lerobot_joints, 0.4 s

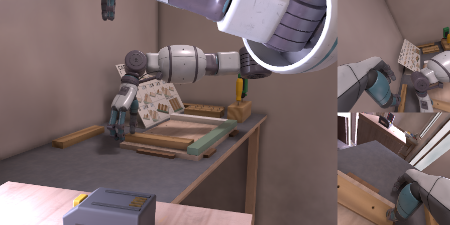R joints 94 4 -81 68 99 -72 -60, 674 252 911, 3 -6 -100, -48 87 -6, 59, tips 20 19 154, 30 98 155, 6 98 155. L joints 144 59 -102 101 97 -68 19, 729 278 1313, 0 1 -100, -91 41 0, 46, tips 21 -25 153, 29 -91 154, 6 -92 155. Torso joints 484. Base. Camera -449 855 1259, 80 -56 -21, -57 -82 0
{"right_j1.pos": 94.4, "right_j2.pos": 3.5, "right_j3.pos": -81.0, "right_j4.pos": 68.4, "right_j5.pos": 98.9, "right_j6.pos": -72.2, "right_j7.pos": -59.8, "right_grip.pos": 49, "right_thumb_x.pos": 20.3, "right_thumb_y.pos": 18.9, "right_thumb_z.pos": 153.5, "right_index_x.pos": 29.5, "right_index_y.pos": 97.9, "right_index_z.pos": 154.8, "right_middle_x.pos": 6.0, "right_middle_y.pos": 98.2, "right_middle_z.pos": 154.8, "left_j1.pos": 144.1, "left_j2.pos": 59.3, "left_j3.pos": -101.6, "left_j4.pos": 101.1, "left_j5.pos": 96.9, "left_j6.pos": -67.6, "left_j7.pos": 19.2, "left_grip.pos": 39, "left_thumb_x.pos": 21.4, "left_thumb_y.pos": -24.7, "left_thumb_z.pos": 153.4, "left_index_x.pos": 29.5, "left_index_y.pos": -91.4, "left_index_z.pos": 154.3, "left_middle_x.pos": 6.3, "left_middle_y.pos": -91.7, "left_middle_z.pos": 154.5, "t1.pos": 484.2, "forward.pos": 0.0, "left.pos": 0.0, "turn_left.pos": 0.0}

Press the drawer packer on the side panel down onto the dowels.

{"right_j1.pos": 93.7, "right_j2.pos": 10.8, "right_j3.pos": -80.1, "right_j4.pos": 82.0, "right_j5.pos": 100.3, "right_j6.pos": -70.0, "right_j7.pos": -54.0, "right_grip.pos": 50, "right_thumb_x.pos": 21.7, "right_thumb_y.pos": 17.9, "right_thumb_z.pos": 153.7, "right_index_x.pos": 29.5, "right_index_y.pos": 98.5, "right_index_z.pos": 154.8, "right_middle_x.pos": 6.0, "right_middle_y.pos": 98.6, "right_middle_z.pos": 154.9, "left_j1.pos": 144.2, "left_j2.pos": 59.4, "left_j3.pos": -101.5, "left_j4.pos": 101.0, "left_j5.pos": 97.0, "left_j6.pos": -67.7, "left_j7.pos": 19.2, "left_grip.pos": 39, "left_thumb_x.pos": 21.9, "left_thumb_y.pos": -24.3, "left_thumb_z.pos": 153.3, "left_index_x.pos": 29.5, "left_index_y.pos": -91.4, "left_index_z.pos": 154.3, "left_middle_x.pos": 6.3, "left_middle_y.pos": -91.7, "left_middle_z.pos": 154.5, "t1.pos": 484.2, "forward.pos": 0.3, "left.pos": 0.0, "turn_left.pos": 0.0}
